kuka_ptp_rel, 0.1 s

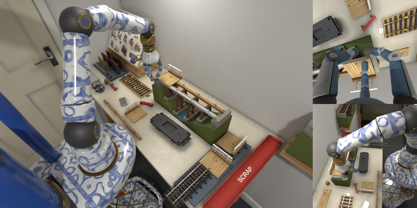R joints -37 32 -33 93 18 62 -31, 526 111 203, -3 -2 -100, 86 51 -4, 34, tips 0 -25 146, 22 12 146, -22 13 146. Torso joints 573. Base. Camera -23 -452 778, 49 51 -71, 64 -76 -10

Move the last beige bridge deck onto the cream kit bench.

PTP_REL {A1 1.24, A2 1.26, A3 -0.75, A4 -3.15, A5 0.81, A6 2.09, A7 3.00}
GRIP(33.4)
